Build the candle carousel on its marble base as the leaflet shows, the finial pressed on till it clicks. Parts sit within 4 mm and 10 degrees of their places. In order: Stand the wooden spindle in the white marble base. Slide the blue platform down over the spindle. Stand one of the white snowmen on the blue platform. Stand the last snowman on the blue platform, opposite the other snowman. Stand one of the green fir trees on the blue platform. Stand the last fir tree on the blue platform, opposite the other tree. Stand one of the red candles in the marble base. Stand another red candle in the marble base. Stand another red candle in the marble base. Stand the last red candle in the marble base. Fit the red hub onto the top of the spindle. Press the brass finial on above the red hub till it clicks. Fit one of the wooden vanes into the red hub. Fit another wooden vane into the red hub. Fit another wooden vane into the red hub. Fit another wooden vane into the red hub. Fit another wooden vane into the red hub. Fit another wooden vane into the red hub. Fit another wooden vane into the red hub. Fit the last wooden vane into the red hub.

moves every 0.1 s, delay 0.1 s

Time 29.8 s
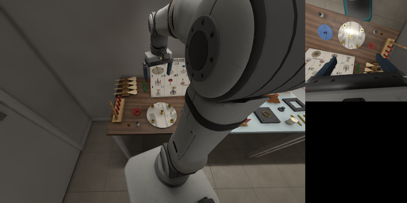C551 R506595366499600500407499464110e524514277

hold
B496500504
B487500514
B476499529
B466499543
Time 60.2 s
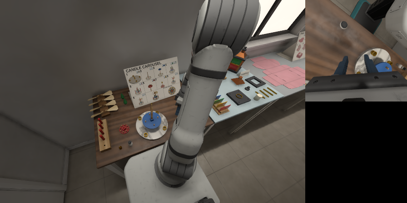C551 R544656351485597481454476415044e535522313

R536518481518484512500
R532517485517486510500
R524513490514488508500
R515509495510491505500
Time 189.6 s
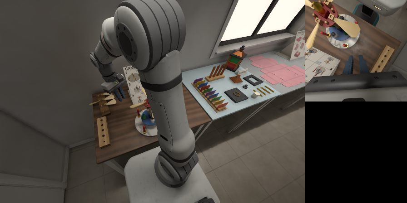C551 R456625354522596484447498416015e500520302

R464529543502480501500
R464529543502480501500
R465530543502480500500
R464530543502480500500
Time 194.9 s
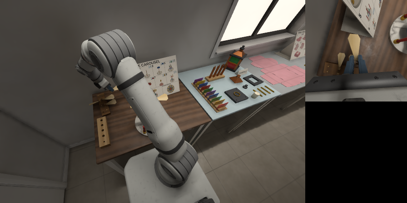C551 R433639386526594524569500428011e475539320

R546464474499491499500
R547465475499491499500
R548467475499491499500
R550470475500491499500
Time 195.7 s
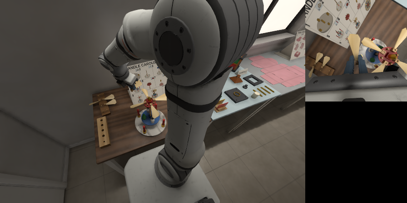C551 R475613364518594530587499450011e515515286

R535498480500493498500
R524501486500494499500
R513502493
R505501498
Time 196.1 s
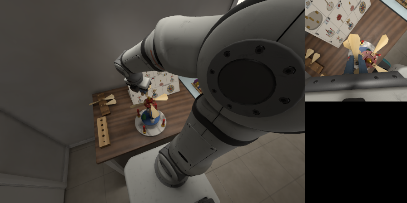C551 R489613356516593532591499459011e527514272

hold
hold
R510502501
R520505503
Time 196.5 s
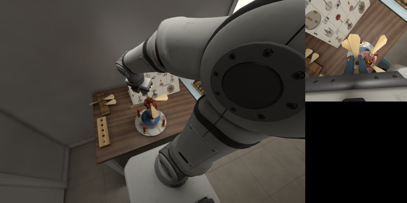C551 R490613356516593532591498459011e528514271

R524507504
R521508503
R513509502
R506509501
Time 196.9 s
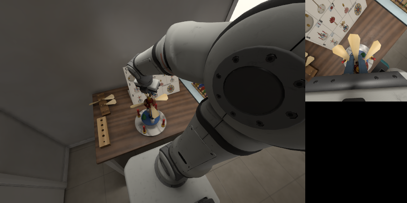C551 R499616358516593532591499459011e528514268

R502508500
R500506500
R500505500
R500506500
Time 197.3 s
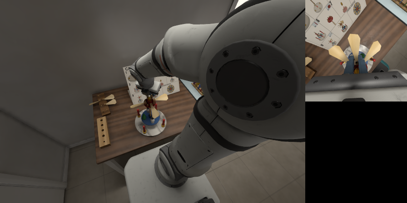C551 R500619358516593532591498459011e527514270

R500508500
R500508500
R500505500
hold
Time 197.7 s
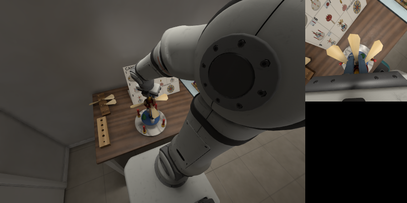C551 R500623358516593532591498459011e526514272

hold
hold
R500500500500501500510
R500500500500501500504
hold
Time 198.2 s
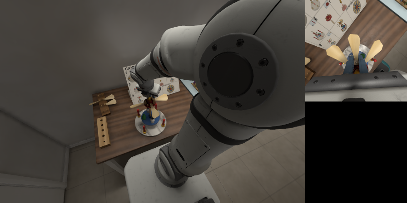C551 R500623358517593532591498458017e526514272

R500500500
R500499500
R500491500
R497483500
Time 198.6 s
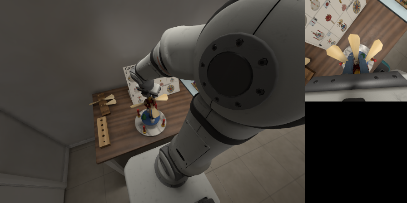C551 R500622358517593532591498458015e526514272

R482483504500504501500
R465488510500509501500
R452496515499511501500
R446503516499511501500
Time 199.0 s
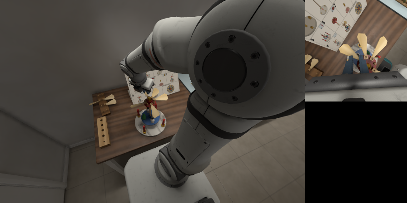C551 R490616360518593530587499450015e525514274

R445510517500511501500
R446517517500511501500
R449523517499511502500
R452528517500511502500
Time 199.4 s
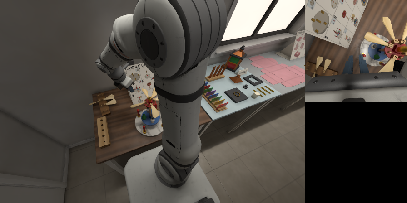C551 R466621367522594526577499436015e510516292

R455532516500511501500
R456536515500510501500
R457538514500510501500
R457538514500511501500
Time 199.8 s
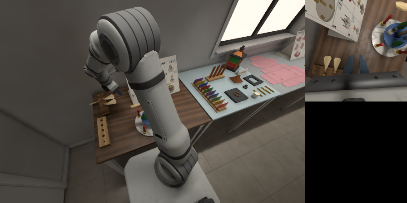C551 R447636374526594521566499425015e490525307

R458538514501511501500
R458539513501510501500
R458538512501510501500
R459537511500509500500
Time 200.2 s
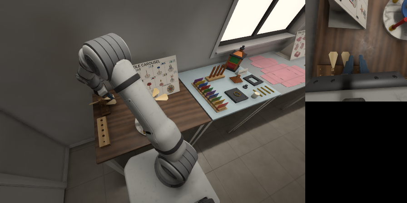C551 R428652379529594517553500415015e472541319

R465533510500505500500
R471528509501502501500
R480521506
R489516503
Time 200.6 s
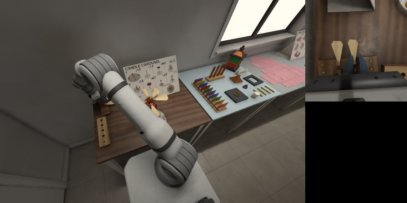C551 R413666383530594516546500411015e459558326

R495508502
R499502501
hold
hold
R501506500499500500509
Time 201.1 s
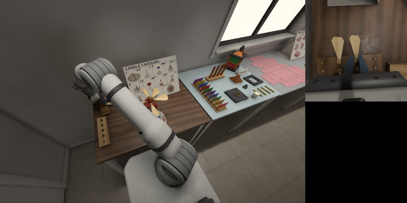C551 R411669383530594516546501411015e456562327

R502513501
R502514501
R501511500
hold
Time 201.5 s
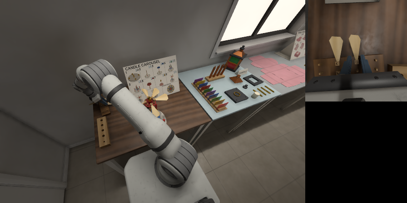C551 R412673383530594515546500411024e456564328

R500502500
hold
hold
R500499500500500500484
hold
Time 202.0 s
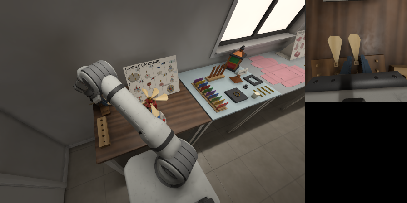C551 R412675384530594515546500411024e455565329

hold
hold
hold
hold
R500499500501500499495
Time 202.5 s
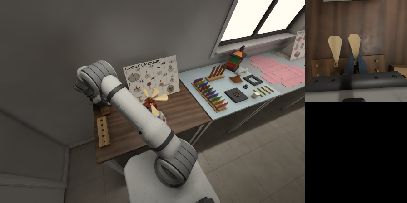C551 R412675384530594515546500411011e455565329

R500496500502500497500
R500490499502500497500
R500482499
R504470498
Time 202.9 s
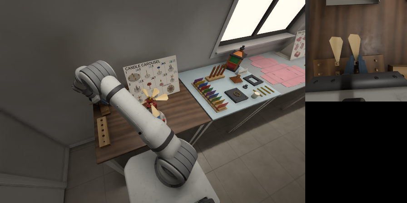C551 R412672383533593517546500411011e455565328

R511459496500501500500
R519451493499505500500
R527448490499510501500
R534448488499513501500
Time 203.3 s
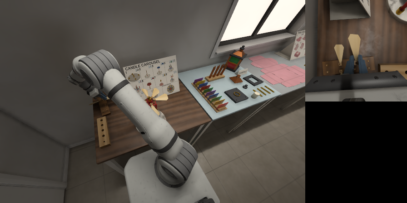C551 R418654381533593515542500409011e461554324

R539449487499514501500
R543452487499514501500
R546456487499514500500
R548459487499514500500
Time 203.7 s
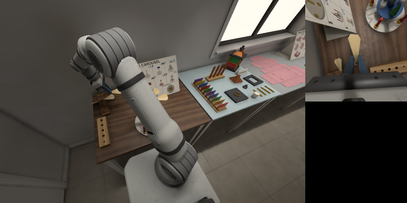C551 R435632376533594508523500403011e476537317

R551463487499514499500
R554467486499514499500
R556471485499514499500
R558475484499515499500
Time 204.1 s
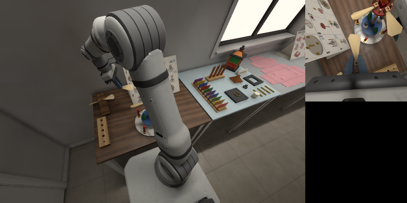C551 R457617371534594500503499400011e493525309

R560480483499515498500
R561486482499515498500
R562492481499515498500
R558499481500514498500
